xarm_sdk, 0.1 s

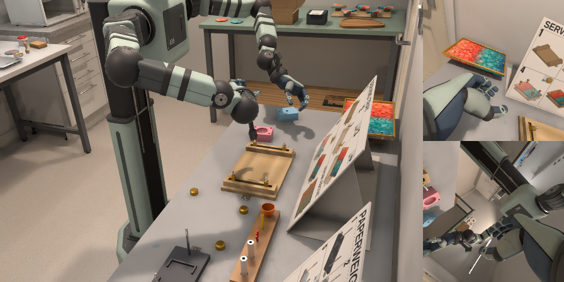R 439 -169 244, 26 95 -14, -96 27 1, 34, tips 13 16 104, 17 63 106, 3 62 105, -10 63 102. L 534 37 123, 28 -84 -47, -82 -46 33, 32, tips 13 -17 104, 18 -62 105, 3 -62 105, -11 -62 102. Base. Camera 778 -1192 700, -36 79 -49, 92 38 -7
right.set_servo_cartesian([439.0, -169.1, 244.2, 177.9, 81.8, -107.5])
right.set_gripper_position(356)
right.move_thumb(12.8, 16.4, 104.4)
right.move_index(17.3, 62.9, 105.6)
right.move_middle(3.2, 62.5, 105.3)
right.move_ring(-10.1, 63.3, 102.0)
left.set_servo_cartesian([533.9, 37.5, 122.9, 144.4, -54.9, -30.5])
left.set_gripper_position(338)
left.move_thumb(12.6, -17.2, 104.1)
left.move_index(17.6, -61.9, 104.9)
left.move_middle(3.0, -61.8, 104.9)
left.move_ring(-10.7, -61.8, 102.3)
base.move(0.0, 0.0, 0.0)

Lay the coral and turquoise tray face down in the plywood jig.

right.set_servo_cartesian([439.1, -169.2, 244.1, 178.1, 81.9, -107.3])
right.set_gripper_position(359)
right.move_thumb(12.9, 16.1, 104.5)
right.move_index(17.3, 63.0, 105.6)
right.move_middle(3.2, 63.1, 105.2)
right.move_ring(-10.1, 63.4, 102.0)
left.set_servo_cartesian([546.4, 51.5, 124.7, 126.6, -52.2, -4.5])
left.set_gripper_position(335)
left.move_thumb(12.6, -17.3, 104.1)
left.move_index(17.5, -62.0, 104.9)
left.move_middle(3.0, -61.9, 104.9)
left.move_ring(-10.9, -61.3, 102.3)
base.move(-0.1, -0.1, 0.0)
